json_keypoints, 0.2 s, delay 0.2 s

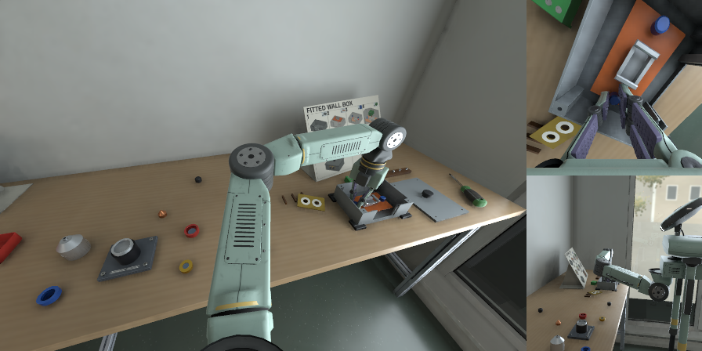R 588 -450 36, 0 0 -100, -88 -48 0, 16. Base. Head -16 37. Camera 240 -23 490, 77 -21 -61, -27 -96 0
{"arm": {"points": [587.9, -449.6, 155.9, 603.2, -441.3, 35.8, 571.9, -458.4, 35.9]}, "base": [0.0, 0.0, 0.000], "head": [-0.272, 0.652]}

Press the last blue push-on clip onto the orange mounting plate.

{"arm": {"points": [587.4, -450.8, 151.4, 596.0, -446.2, 31.4, 578.5, -455.9, 31.5]}, "base": [0.1, -0.1, 0.000], "head": [-0.271, 0.652]}
